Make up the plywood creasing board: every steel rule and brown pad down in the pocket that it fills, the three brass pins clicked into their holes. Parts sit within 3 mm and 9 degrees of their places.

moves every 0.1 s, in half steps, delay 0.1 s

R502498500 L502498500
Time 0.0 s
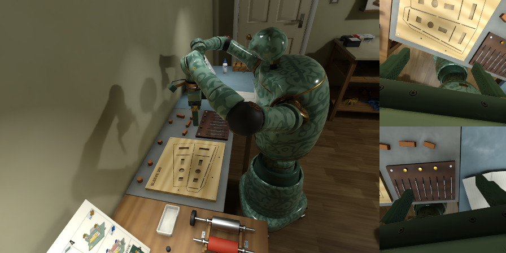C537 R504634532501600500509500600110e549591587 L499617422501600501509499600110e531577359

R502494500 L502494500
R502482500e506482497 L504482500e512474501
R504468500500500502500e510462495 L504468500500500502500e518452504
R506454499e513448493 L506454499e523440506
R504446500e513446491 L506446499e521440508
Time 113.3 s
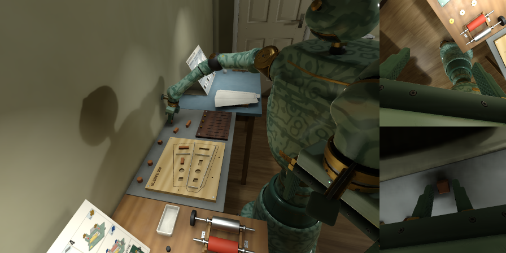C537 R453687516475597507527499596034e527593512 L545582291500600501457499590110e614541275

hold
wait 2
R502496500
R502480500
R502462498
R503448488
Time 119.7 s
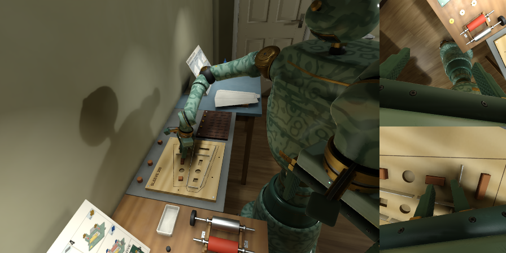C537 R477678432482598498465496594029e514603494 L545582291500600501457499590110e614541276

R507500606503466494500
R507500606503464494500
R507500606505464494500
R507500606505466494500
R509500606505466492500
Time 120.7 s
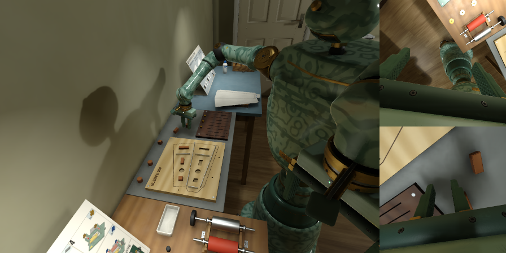C537 R481679489497600498416498554029e534583519 L545582291500600501457499590110e614541275

R505506588506472496500
R504510566504478496500
R504514542502486498500
R502512522502492500500
hold
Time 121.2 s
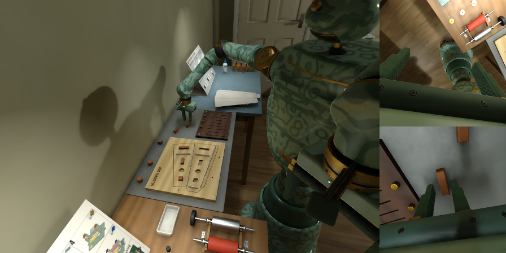C537 R482681506501600500407500537029e536580521 L545582291500600501457499590110e614541276

R500500502500500500500
hold
hold
R502508500
R504518500
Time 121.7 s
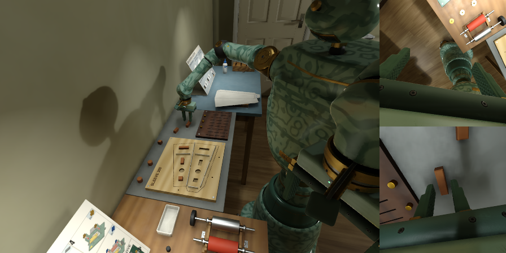C537 R482682507500600501407500536029e536581521 L545582291500600501457499590110e614541276

R502522500
R500522500
R500516500
R502510500
hold
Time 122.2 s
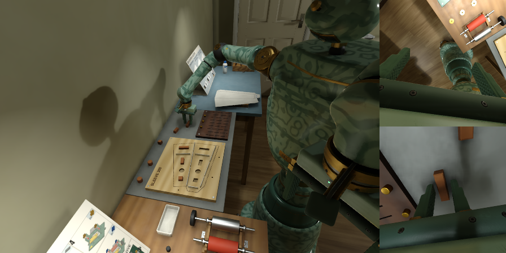C537 R482687507501600501407500536029e535583520 L545582291500600501457499590110e614541276

hold
R500498500500500500471
hold
hold
hold
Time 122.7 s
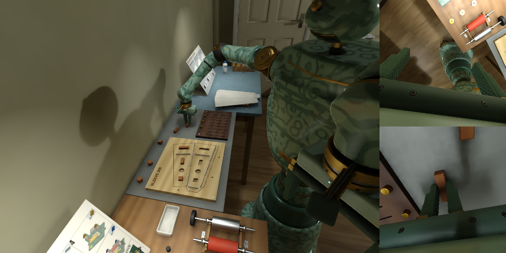C537 R482687507501600501407500536015e535584519 L545582291500600501457499590110e614541276

R500496500
R500480500
R502462500
R505448494500504500500
R507446483500512500500
R513462467500522498500
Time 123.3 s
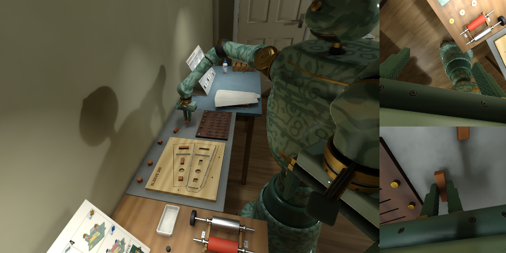C537 R483679506500600501407500538015e537579521 L545582291500600501457499590110e614541276

R518482452500532498500
R519494444500538500500
R521498444500538500500
R521498444498538500500
R521498444498538500500
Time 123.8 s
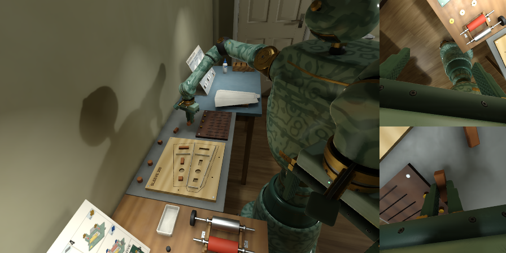C537 R487675493500600501423500564015e538577522 L545582291500600501457499590110e614541276

R521498444500538498500
R521500444500538498500
R521500444500538500500
R521500444500538500500
R521500444500538500500
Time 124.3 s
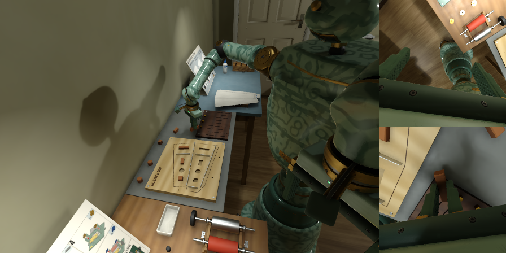C537 R493675478501600501450499587015e536580521 L545582291500600501457499590110e614541276

R521500444498538500500
R521500444498538500500
R521500444500538500500
R521502444500540500500e476522480
R519502444500540500500
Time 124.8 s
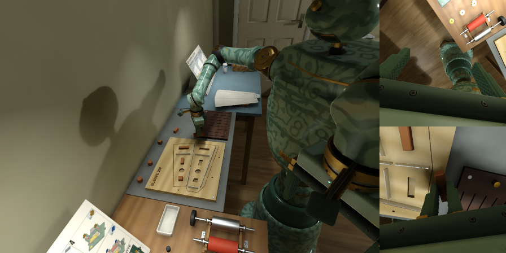C537 R498675463501600501483499599015e532586518 L545582291500600501457499590110e614541276

R519502444500538500500
R522504446500536498500
R518504450498534500500
R515506459500528500500
R512512471500520500500
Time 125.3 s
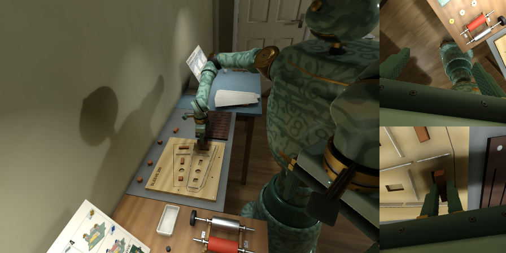C537 R503676449501600500516499599015e526592512 L545582291500600501457499590110e614541276

R507514483500512500500
R503510494
R502504498
hold
hold
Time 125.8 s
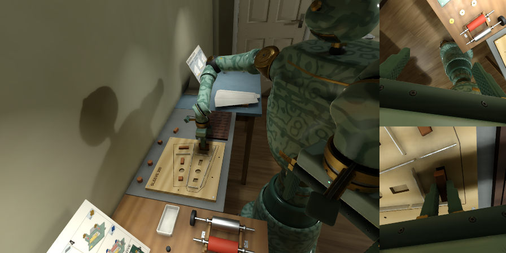C537 R504679446501600501523499597015e524596509 L545582291500600501457499590110e614541276

R500508500
R500516502500502500500
R500518502
R500514500
R502512500
R502512500
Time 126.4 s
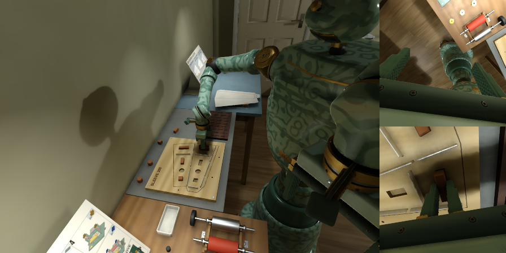C537 R504682446501600501524499597015e524597508 L545582291500600501457499590110e614541276

R500514500
R500514500
R500510500
hold
hold
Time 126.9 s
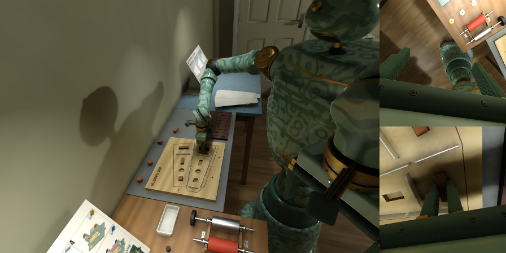C537 R504685446501600501524499597015e524599508 L545582291500600501457499590110e614541276

hold
R500502500500500500510
R500502500500500500509
hold
hold
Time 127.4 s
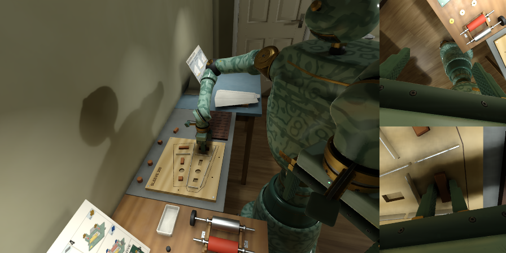C537 R504686446501600501524499597024e524599507 L545582291500600501457499590110e614541275

R502490500
R502472500
R489464513500502500528
R473468532498504500500
R454478552500506500500
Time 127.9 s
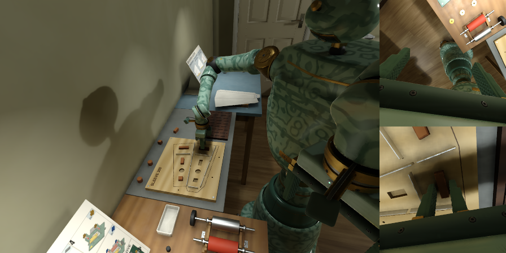C537 R503681447501600501525499597024e524596509 L545582291500600501457499590110e614541276

R439488567500508500500
R432494576500510500500
R431498580500510500500
R430498578500510500500
R430500578500510500500
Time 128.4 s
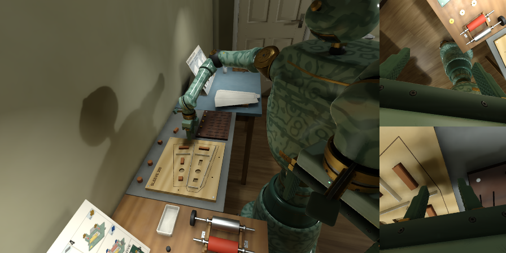C537 R486678466501600500533499595052e528590514 L545582291500600501457499590110e614541276

R430502578500510502500
R430502578500510502500
R436502574502510502500
R445504563502508500500
R460510546500506500500
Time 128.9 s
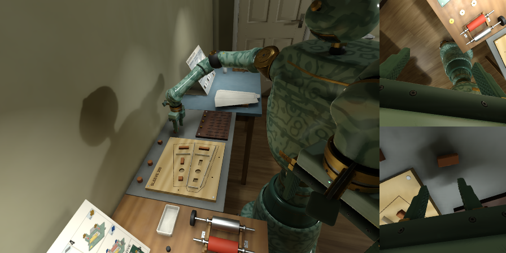C537 R468679487501600500541499591052e527590513 L545582291500600501457499590110e614541276

R474516528500504502500
R487516515
hold
hold
hold
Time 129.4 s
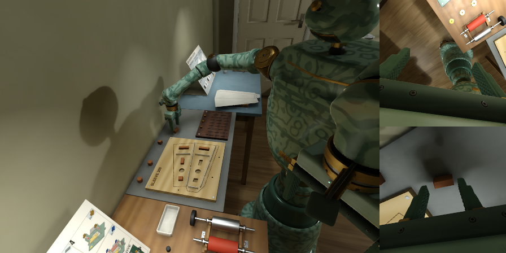C537 R463682492501600500543499590052e525593510 L545582291500600501457499590110e614541276

hold
R502508500
R504516500
R504520500
R502520500
R500516500
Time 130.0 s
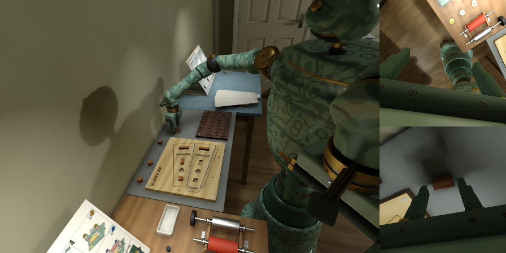C537 R464684492501600500543499590052e525595510 L545582291500600501457499590110e614541276

R500510500
hold
hold
R500500500500502500460
R500500500500502500460
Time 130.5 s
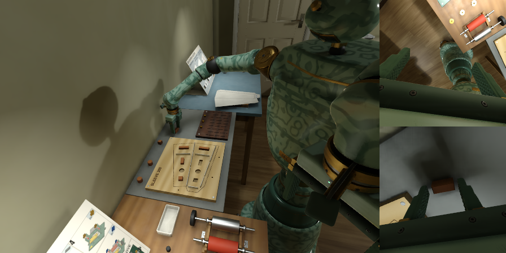C537 R464687492500600500543499590052e524596509 L545582291500600501457499590110e614541276

R500498500500500500463
hold
R502496500
R502482500
R502464500
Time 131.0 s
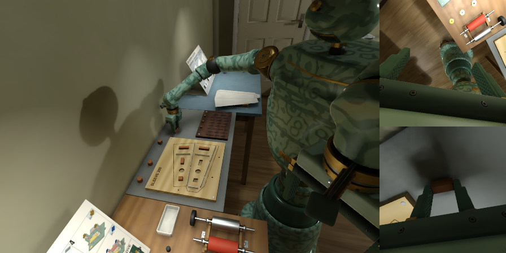C537 R464687492501600501544499590037e524596509 L545582291500600501457499590110e614541276

R505448492
R512444479500498500500
R526460450500496500500
R540482422500494498500
R547494410500492498500
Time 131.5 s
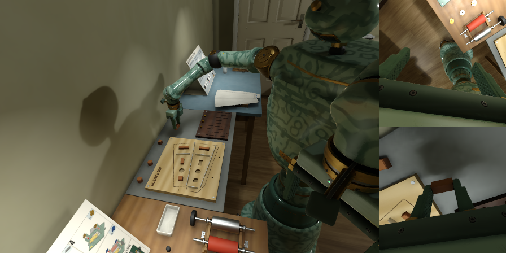C537 R467676487500600501542499591037e527590513 L545582291500600501457499590110e614541276

R546496408500492498500
R546498408500492500500e487506487
R546500408500492500500
R548500406498492498500
R548500408498492498500
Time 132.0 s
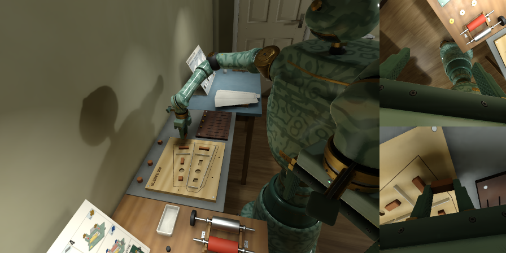C537 R480675460500600501535499594037e524592510 L545582291500600501457499590110e614541276

R546500408500492500500
R546502408500490500500
R548502408500490498500
R547504412500492500500
R539506420498494500500
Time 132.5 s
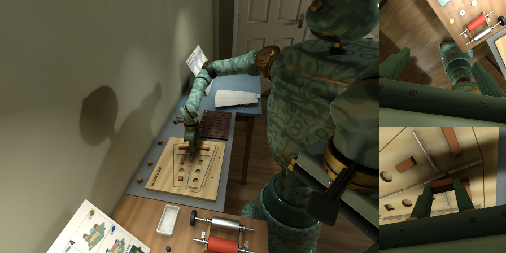C537 R492676435501600501527499596037e518599501 L545582291500600501457499590110e614541276

R534508433498494500500
R522512456
R514514475500498500500
R507510489
R502504498
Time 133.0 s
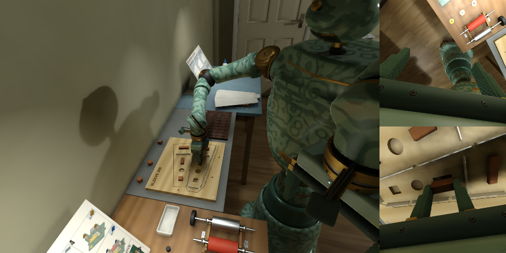C537 R498679422501600501524499597037e513606491 L545582291500600501457499590110e614541276

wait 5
R500500502
hold
hold
hold
R502508502
R502516502
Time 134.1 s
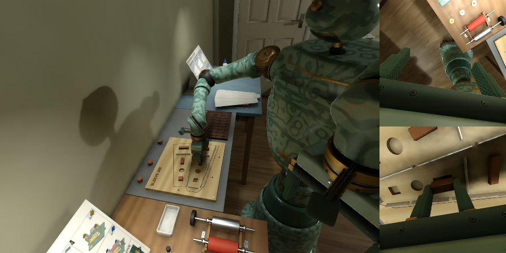C537 R498679422500600501524499597037e513606491 L545582291500600501457499590110e614541275

R502518500
R502514500
R502512500
R500512500
R500514500
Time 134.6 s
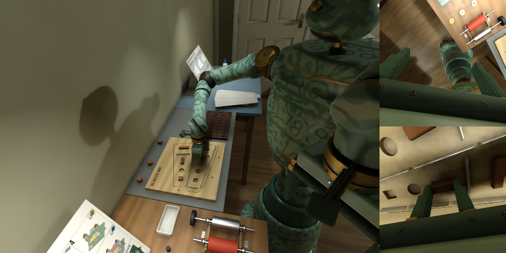C537 R499683422501600501524499597037e514608490 L545582291500600501457499590110e614541275

R500514500
R500508500
hold
hold
R500504500500500500510
R500504502500500500509
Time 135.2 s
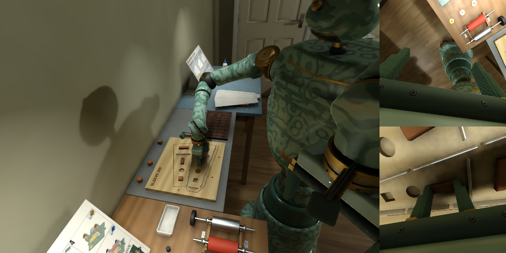C537 R499685422500600501524499597037e514609490 L545582291500600501457499590110e614541275

hold
hold
R502488500
R502472500
R489464509500502502488
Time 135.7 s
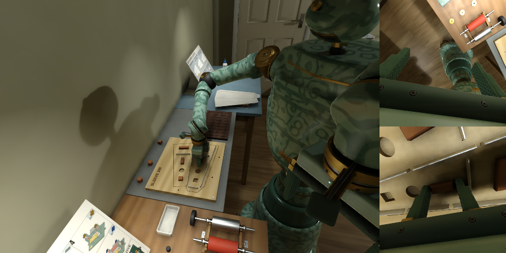C537 R499684422501600501524499597046e514609490 L545582291500600501457499590110e614541275

R468468525502504504500
R445478543503506506500
R428488554503508508500
R421494561503510510500
R419496563505510512500
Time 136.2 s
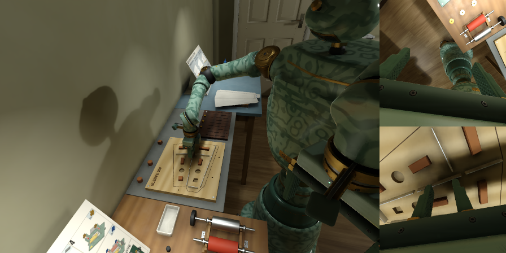C537 R486679432496600503529499596034e515604494 L545582291500600501457499590110e614541275

R419496563505508512500
R417496563503508512500
R417498565503510512500
R419500563503510512500
R419500563505510512500
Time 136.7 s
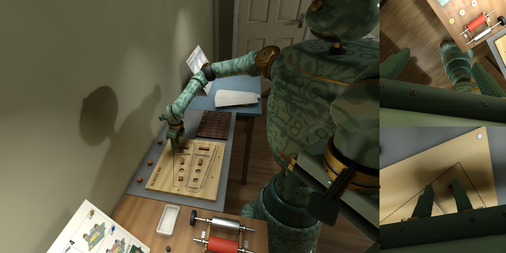C537 R464678449487599507537499593034e516601498 L545582291500600501457499590110e614541275

R419500563505510512500e491496491
R425502559503508512500
R434504550503508510500
R451508538503506508500
R470514523
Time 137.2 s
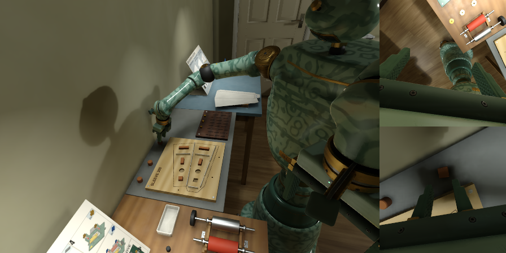C537 R445679465479597512545499589034e514601495 L545582291500600501457499590110e614541275

R487514511502502504500
R496508502
hold
hold
hold
hold
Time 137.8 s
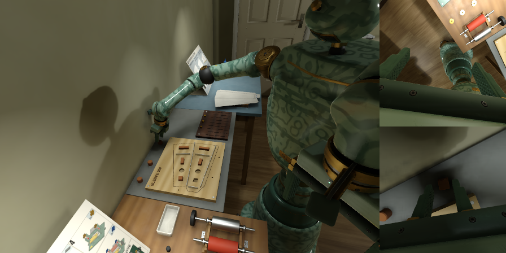C537 R442682467477597513546499589034e513602493 L545582291500600501457499590110e614541276

R500508502500498500500
R502516502
R502522500
R502522500
R500516500
R500508502
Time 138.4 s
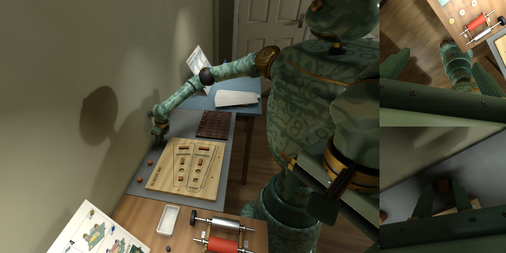C537 R442686467477597513545499589034e513604492 L545582291500600501457499590110e614541276

hold
R500500500
R500500500498500500466
hold
R502498500500500500500
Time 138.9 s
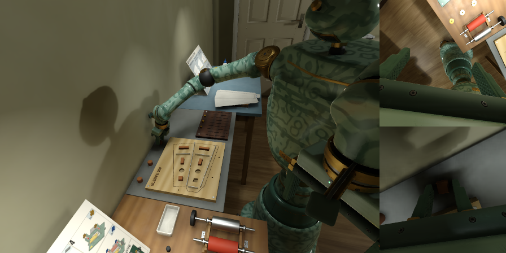C537 R442687467477597512545499589028e513605491 L545582291500600501457499590110e614541276

hold
R500496500
R500480500
R502460500
R509446489500498500500
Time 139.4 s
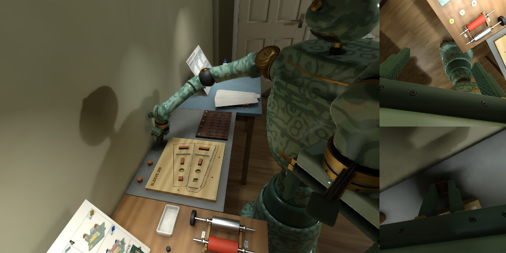C537 R442686467477597512545499589019e513604492 L545582291500600501457499590110e614541275

R520446476
R540462448500496498500
R558482421500492498500
R566494408500492500500
R568498408500492500500e491504485
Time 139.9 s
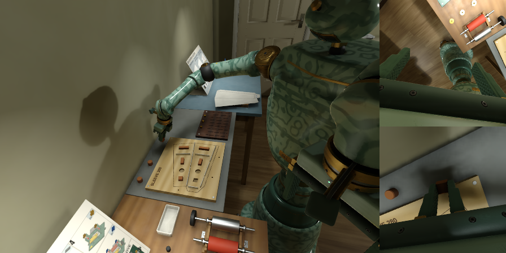C537 R450675456477597511542500591019e514600496 L545582291500600501457499590110e614541276

R566500408500492498500
R566500406500492498500
R568500406500492498500
R566500408500490500500
R566502408500490500500
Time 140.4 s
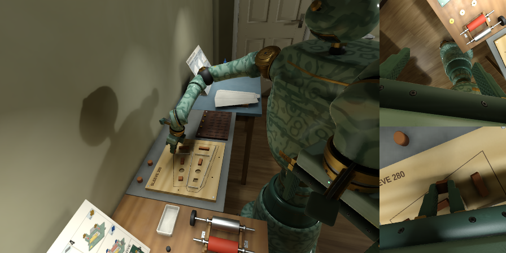C537 R467674432476597510535499594019e511603489 L545582291500600501457499590110e614541276

R566504408500492500500
R566504408500492498500
R565504410500492498500
R557504419500492500500
R549506434500494500500
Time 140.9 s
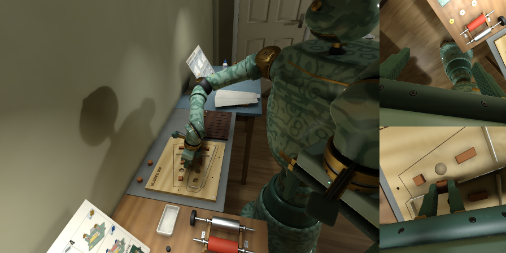C537 R484675407476597508527499596019e507610474 L545582291500600501457499590110e614541276

R534512455498496500500
R520516474
R509510489500498500500
hold
R500500500
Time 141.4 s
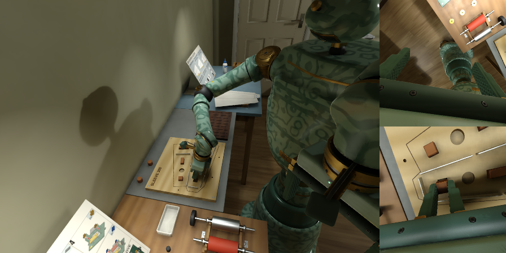C537 R492678396475597507524499597019e507614464 L545582291500600501457499590110e614541276

hold
hold
R500508500
R502518500
R502518500
R500514500
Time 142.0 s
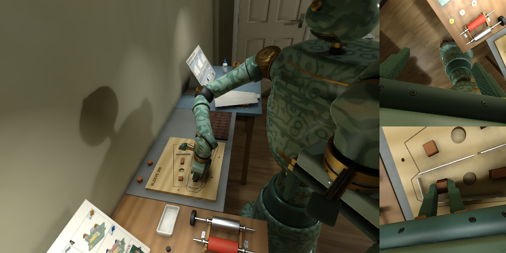C537 R492681396475597507524499597019e508615464 L545582291500600501457499590110e614541276

R500512500498500500500
R500512500
R500514502
R500514500
R502508500
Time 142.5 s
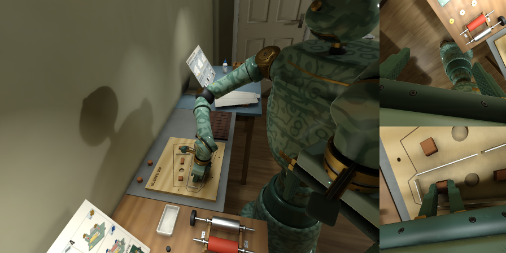C537 R492685396475597506524500597019e509616464 L545582291500600501457499590110e614541276

hold
hold
R500502500500500498510
hold
hold
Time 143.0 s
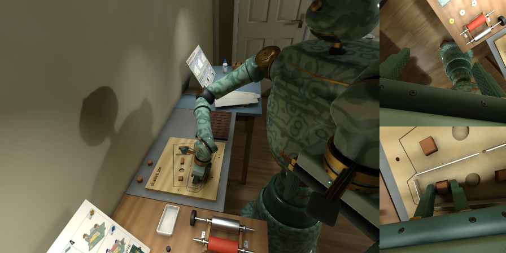C537 R492685396475597506524500597029e509617463 L545582291500600501457499590110e614541276

hold
R502494502
R500480502
R494464504500500500510
R471466516
R444478531500500498500
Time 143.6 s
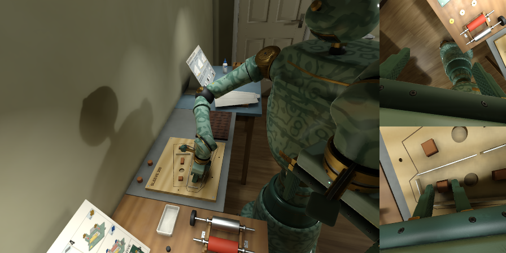C537 R491682396476597506524500597039e508615464 L545582291500600501457499590110e614541276

R421488543500500496500
R408492550500500496500
R404496552500500496500
R404496552e493478515
R404496552498500498500
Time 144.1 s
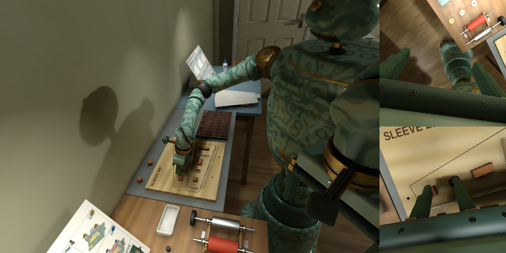C537 R471679407479598506524499597039e507610471 L545582291500600501457499590110e614541276

R404498552498500496500
R402500552
R404502550500500498500
R416504545500500498500
R431506538
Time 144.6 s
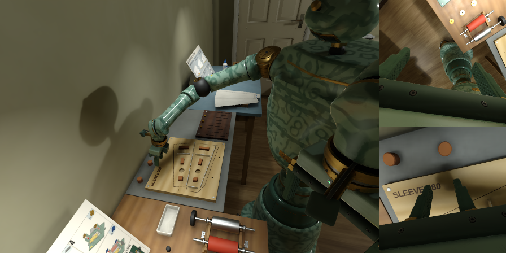C537 R445679421483598505524499597039e505607468 L545582291500600501457499590110e614541276

R452510524500500500500
R473516514
hold
R498504500
hold
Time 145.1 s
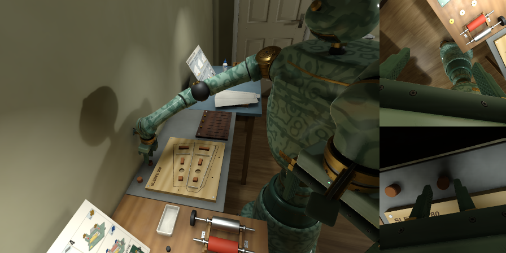C537 R434682428484599505524499597039e503607460 L545582291500600501457499590110e614541276

hold
hold
hold
R502508502
R504518502
R502522500
